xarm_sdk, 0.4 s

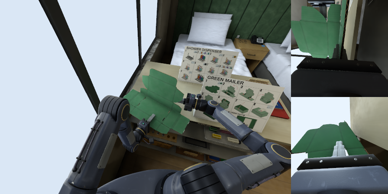R 525 -309 145, 58 81 -10, -8 -7 -99, 0. L 475 -162 62, 66 -75 1, 0 0 -100, 3. Base. Head -12 47. Camera 51 -19 727, 67 -14 -73, -21 -98 0
right.set_servo_cartesian([524.7, -309.5, 144.6, -95.7, 1.4, -35.9])
right.set_gripper_position(0)
left.set_servo_cartesian([475.0, -161.5, 62.0, -89.6, 0.0, -138.5])
left.set_gripper_position(20)
base.move(0.0, 0.0, 0.0)
head.move(-12.0, 47.0)

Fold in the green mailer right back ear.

right.set_servo_cartesian([550.1, -306.6, 88.4, -112.3, 4.2, -34.6])
left.set_servo_cartesian([508.1, -184.9, 20.5, -90.0, -0.3, -134.9])
left.set_gripper_position(3)
base.move(0.1, 0.0, 0.0)
